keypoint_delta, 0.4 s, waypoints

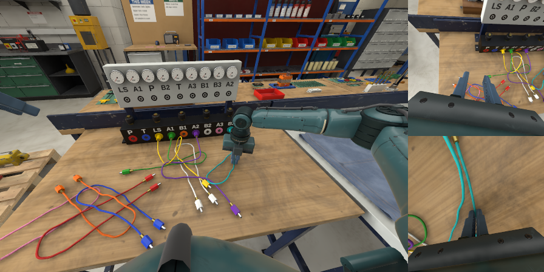R 129 442 379, 0 100 0, 98 -1 -20, 5. L -424 154 286, 7 83 55, 99 0 -12, 32. Base. Camera 454, 0 63 78, 100 0 0

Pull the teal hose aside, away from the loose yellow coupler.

R502502501507500497498500499 L500500500 B500500500
